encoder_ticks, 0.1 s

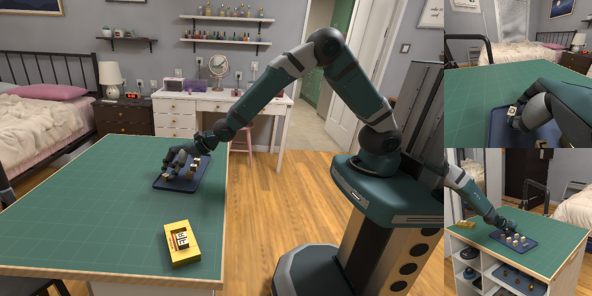R joints 4 37 104 -13 55, 729 -7 28, 45 46 -76, 72 -70 0, 10, tips 15 29 124, 15 63 125, 7 44 72. Torso joints 472. Camera 593 644 428, -5 -91 -42, -100 4 4
2090,2464,3230,1898,2670,10,15,29,124,15,63,125,7,44,72,472

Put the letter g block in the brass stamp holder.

2087,2465,3182,2002,2573,6,15,31,124,15,61,125,7,44,72,472
